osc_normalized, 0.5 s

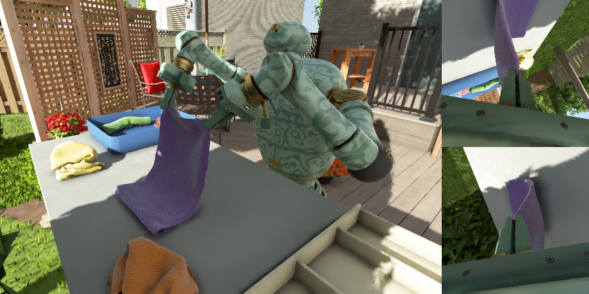R 620 -99 1036, 54 9 -84, -84 -1 -54, 3. L 614 130 1035, 42 -64 -64, 84 1 55, 3. Base. Camera 975 620 1232, -58 -72 -39, -78 62 1

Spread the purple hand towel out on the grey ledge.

[-0.447, 0.005, -0.412, -0.008, 0.276, 0.012, 0.97, -0.443, -0.004, -0.415, 0.178, 0.272, 0.071, 0.99, 0.000, 0.000, 0.000]
